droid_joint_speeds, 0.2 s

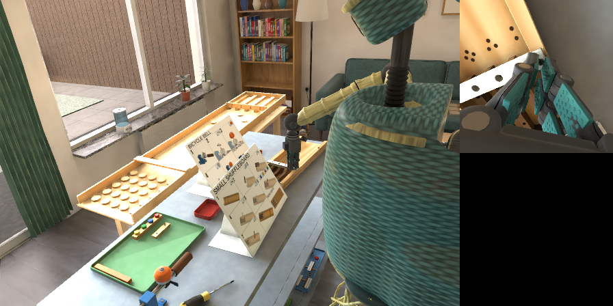R joints 120 81 34 107 87 63 159, 577 -580 67, -1 1 -100, -72 69 1, 8. Torso joints 774. Base. Camera -88 845 928, 53 -72 -44, -82 -56 -8

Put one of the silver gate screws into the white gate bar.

[0.00, 0.01, 0.00, 0.00, -0.01, -0.02, 0.04, 1.00, 0.000, 0.000, 0.000, 0.00]
